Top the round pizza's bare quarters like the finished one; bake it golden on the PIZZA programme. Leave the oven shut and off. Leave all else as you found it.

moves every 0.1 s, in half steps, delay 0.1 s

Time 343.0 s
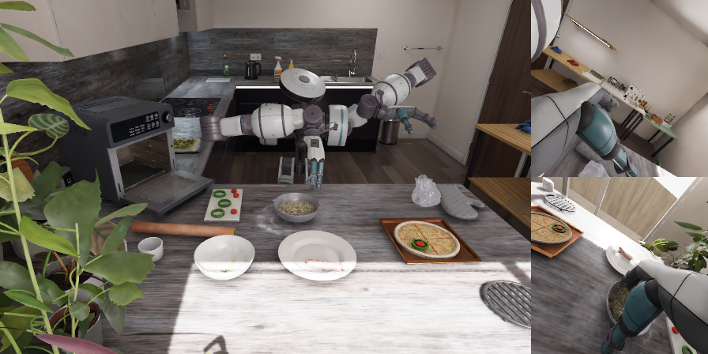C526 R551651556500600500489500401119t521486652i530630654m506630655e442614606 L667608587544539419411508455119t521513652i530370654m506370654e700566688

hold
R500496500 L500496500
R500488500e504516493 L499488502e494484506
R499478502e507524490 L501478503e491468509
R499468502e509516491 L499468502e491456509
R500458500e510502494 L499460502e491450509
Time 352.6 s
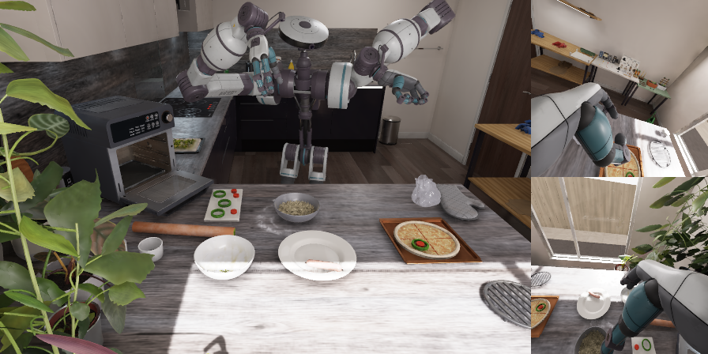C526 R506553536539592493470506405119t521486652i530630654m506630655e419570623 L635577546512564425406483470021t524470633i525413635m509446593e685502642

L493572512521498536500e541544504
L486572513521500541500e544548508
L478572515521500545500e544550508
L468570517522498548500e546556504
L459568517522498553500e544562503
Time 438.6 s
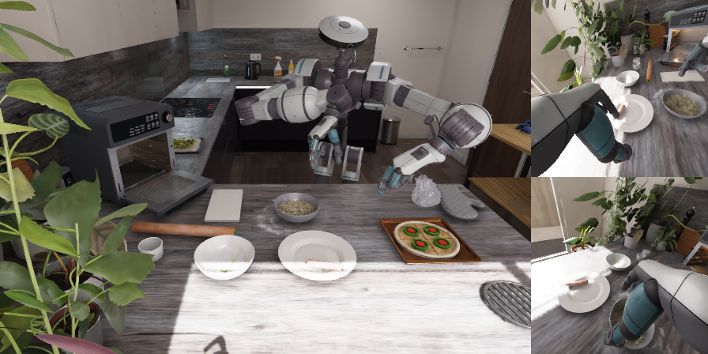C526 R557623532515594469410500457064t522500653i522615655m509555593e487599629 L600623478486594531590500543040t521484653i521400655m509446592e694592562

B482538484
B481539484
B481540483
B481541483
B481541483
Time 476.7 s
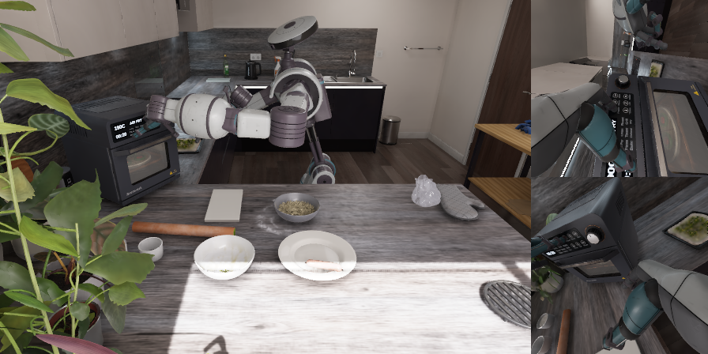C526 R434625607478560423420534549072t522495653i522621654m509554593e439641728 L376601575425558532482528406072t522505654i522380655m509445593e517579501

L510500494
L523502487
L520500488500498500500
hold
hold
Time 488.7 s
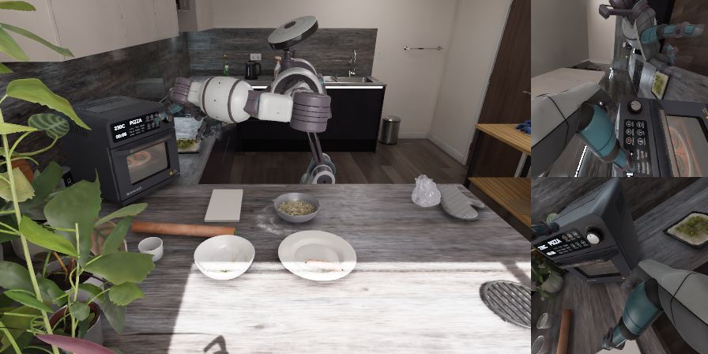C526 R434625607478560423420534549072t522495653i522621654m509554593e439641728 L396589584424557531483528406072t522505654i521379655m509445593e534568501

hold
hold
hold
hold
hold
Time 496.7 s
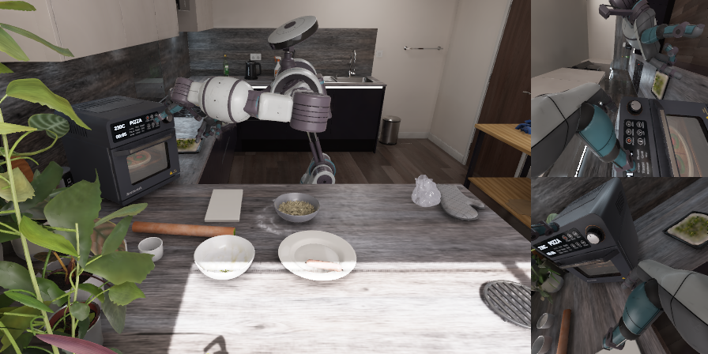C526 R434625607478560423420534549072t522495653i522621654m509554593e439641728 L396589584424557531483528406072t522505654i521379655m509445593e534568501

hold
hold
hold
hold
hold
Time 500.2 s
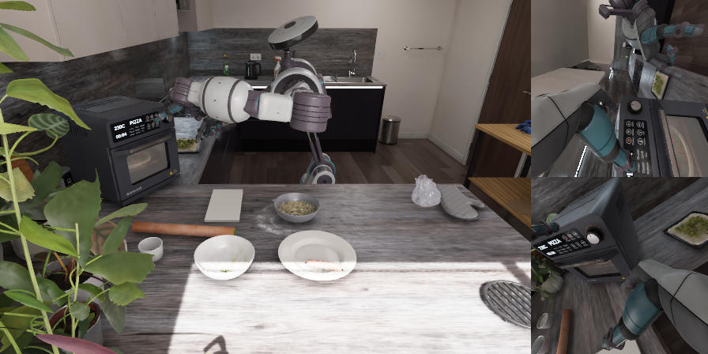C526 R434625607478560423420534549072t522495653i522621654m509554593e439641728 L396589584424557531483528406072t522505654i521379655m509445593e534568501

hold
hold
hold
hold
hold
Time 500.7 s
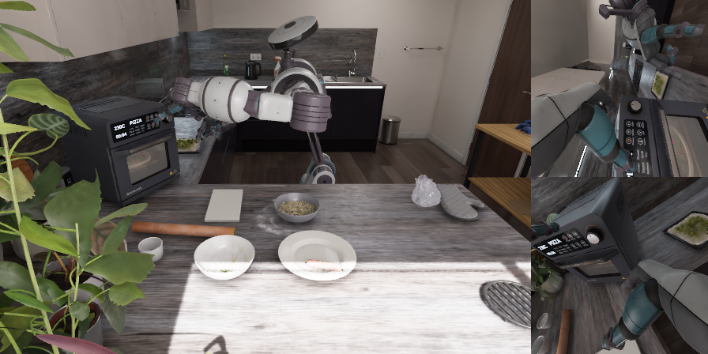C526 R434625607478560423420534549072t522495653i522621654m509554593e439641728 L396589584424557531483528406072t522505654i521379655m509445593e534568501

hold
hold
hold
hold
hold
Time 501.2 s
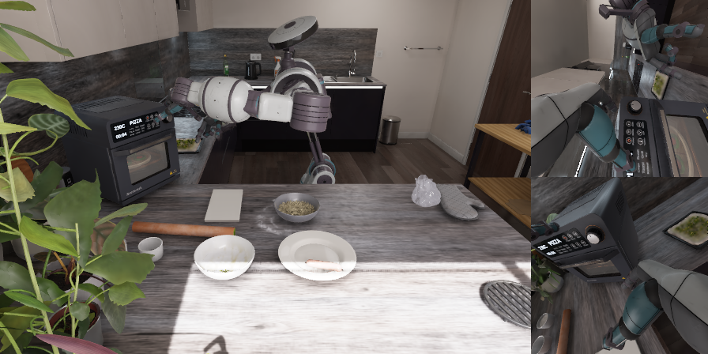C526 R434625607478560423420534549072t522495653i522621654m509554593e439641728 L396589584424557531483528406072t522505654i521379655m509445593e534568501

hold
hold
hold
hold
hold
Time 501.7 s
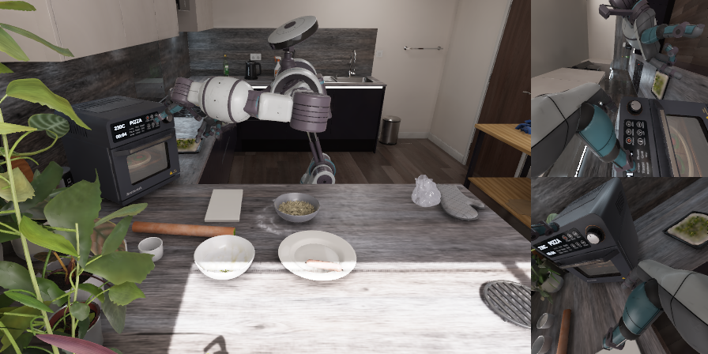C526 R434625607478560423420534549072t522495653i522621654m509554593e439641728 L396589584424557531483528406072t522505654i521379655m509445593e534568501

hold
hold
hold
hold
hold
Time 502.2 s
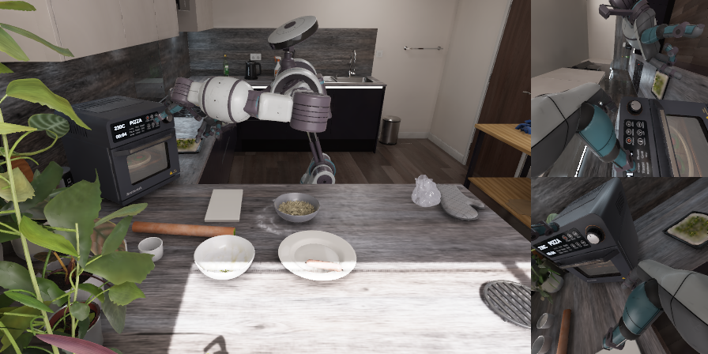C526 R434625607478560423420534549072t522495653i522621654m509554593e439641728 L396589584424557531483528406072t522505654i521379655m509445593e534568501

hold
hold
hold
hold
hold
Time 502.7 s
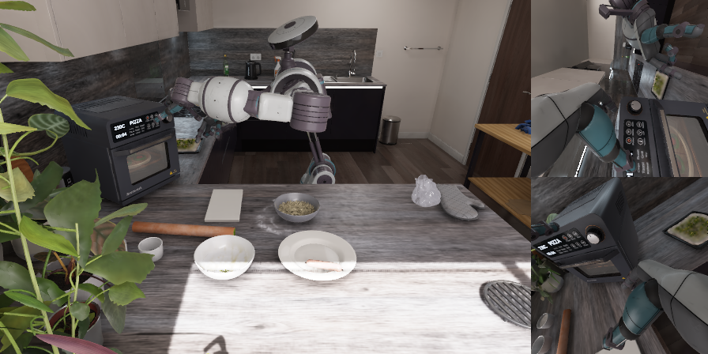C526 R434625607478560423420534549072t522495653i522621654m509554593e439641728 L396589584424557531483528406072t522505654i521379655m509445593e534568501

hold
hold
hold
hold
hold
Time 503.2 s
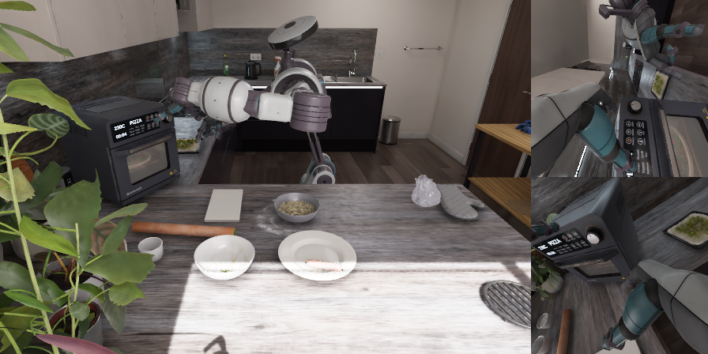C526 R434625607478560423420534549072t522495653i522621654m509554593e439641728 L396589584424557531483528406072t522505654i521379655m509445593e534568501

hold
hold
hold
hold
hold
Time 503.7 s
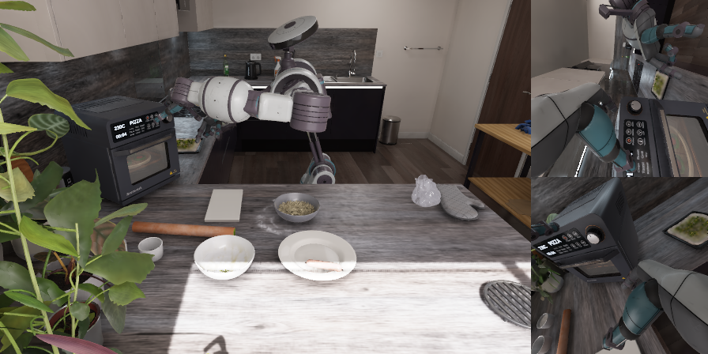C526 R434625607478560423420534549072t522495653i522621654m509554593e439641728 L396589584424557531483528406072t522505654i521379655m509445593e534568501

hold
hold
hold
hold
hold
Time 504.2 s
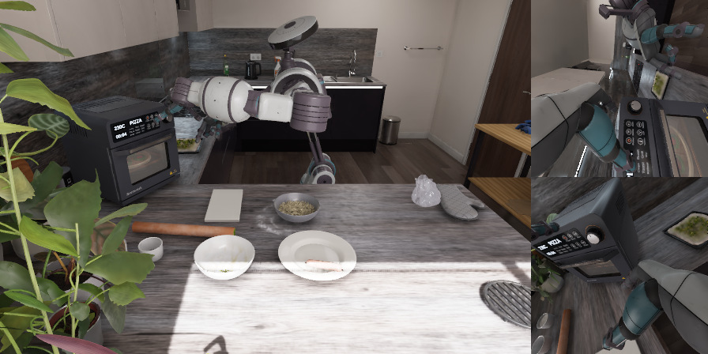C526 R434625607478560423420534549072t522495653i522621654m509554593e439641728 L396589584424557531483528406072t522505654i521379655m509445593e534568501

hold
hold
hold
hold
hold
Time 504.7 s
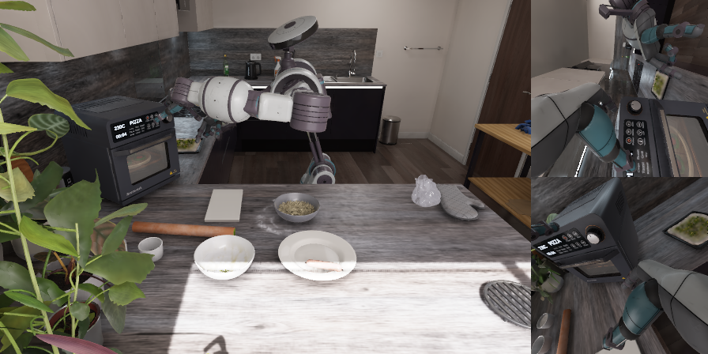C526 R434625607478560423420534549072t522495653i522621654m509554593e439641728 L396589584424557531483528406072t522505654i521379655m509445593e534568501

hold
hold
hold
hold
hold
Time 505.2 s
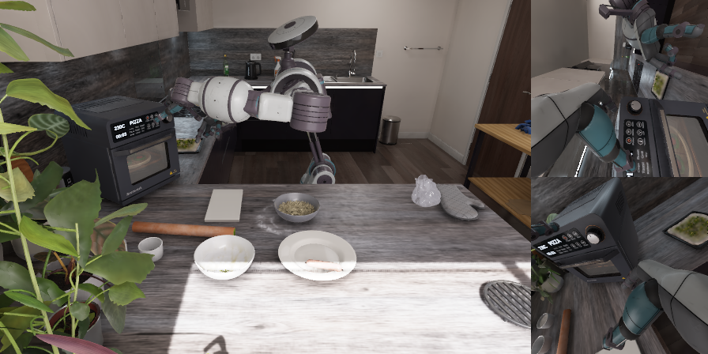C526 R434625607478560423420534549072t522495653i522621654m509554593e439641728 L396589584424557531483528406072t522505654i521379655m509445593e534568501

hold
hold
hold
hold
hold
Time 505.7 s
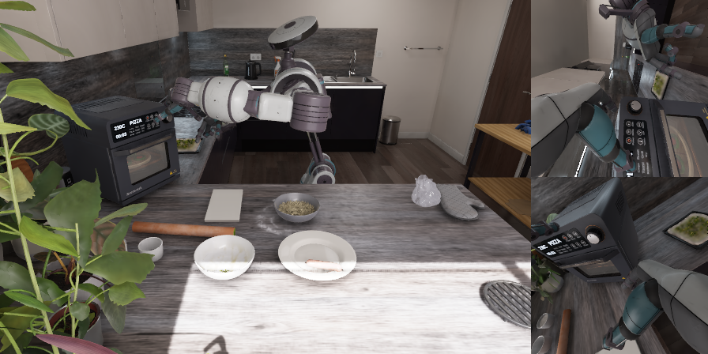C526 R434625607478560423420534549072t522495653i522621654m509554593e439641728 L396589584424557531483528406072t522505654i521379655m509445593e534568501

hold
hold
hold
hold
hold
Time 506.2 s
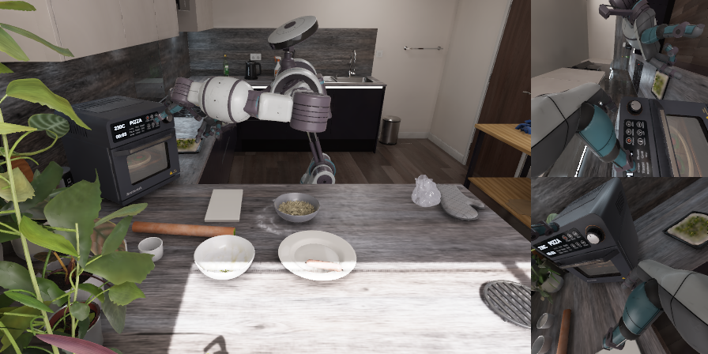C526 R434625607478560423420534549072t522495653i522621654m509554593e439641728 L396589584424557531483528406072t522505654i521379655m509445593e534568501

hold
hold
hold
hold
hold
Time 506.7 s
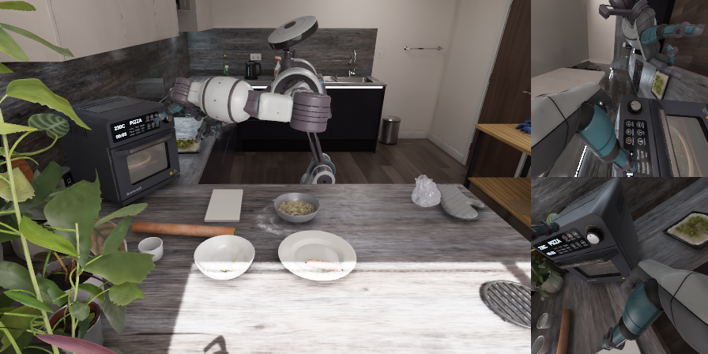C526 R434625607478560423420534549072t522495653i522621654m509554593e439641728 L396589584424557531483528406072t522505654i521379655m509445593e534568501

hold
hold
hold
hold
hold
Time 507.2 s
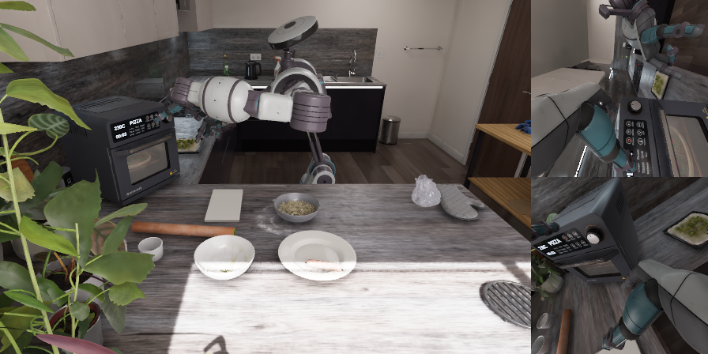C526 R434625607478560423420534549072t522495653i522621654m509554593e439641728 L396589584424557531483528406072t522505654i521379655m509445593e534568501

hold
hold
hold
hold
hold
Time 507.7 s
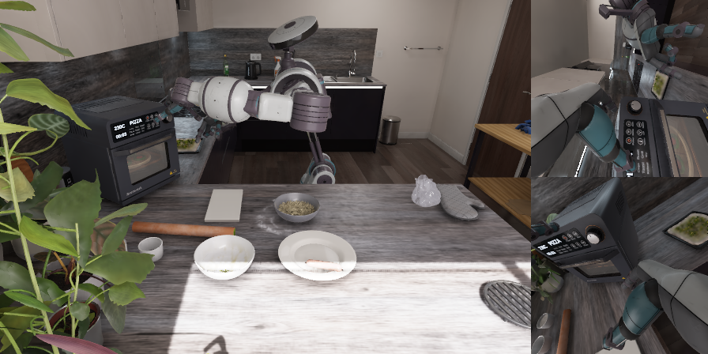C526 R434625607478560423420534549072t522495653i522621654m509554593e439641728 L396589584424557531483528406072t522505654i521379655m509445593e534568501

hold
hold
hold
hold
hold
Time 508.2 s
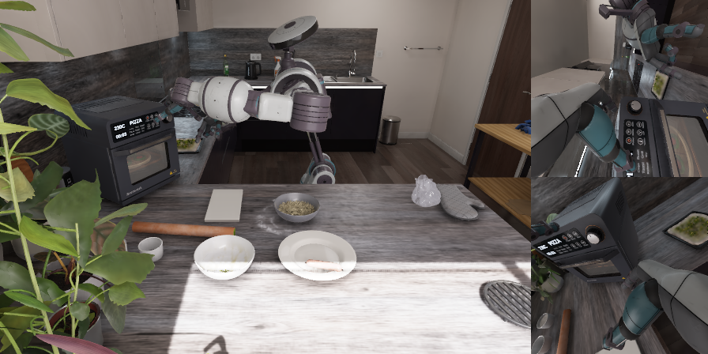C526 R434625607478560423420534549072t522495653i522621654m509554593e439641728 L396589584424557531483528406072t522505654i521379655m509445593e534568501

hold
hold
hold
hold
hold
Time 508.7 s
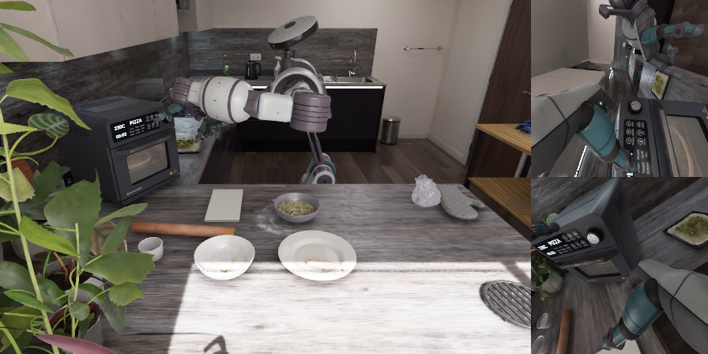C526 R434625607478560423420534549072t522495653i522621654m509554593e439641728 L396589584424557531483528406072t522505654i521379655m509445593e534568501

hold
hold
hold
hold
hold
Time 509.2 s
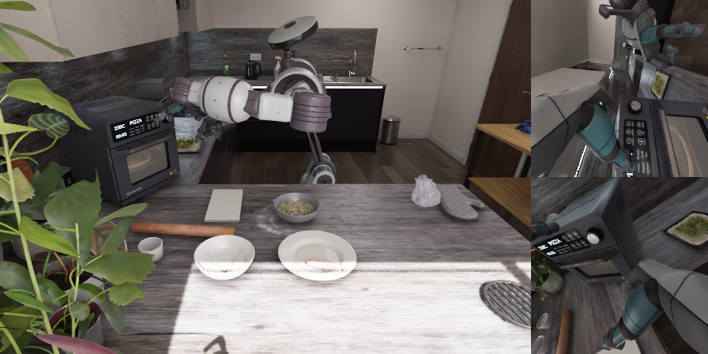C526 R434625607478560423420534549072t522495653i522621654m509554593e439641728 L396589584424557531483528406072t522505654i521379655m509445593e534568501

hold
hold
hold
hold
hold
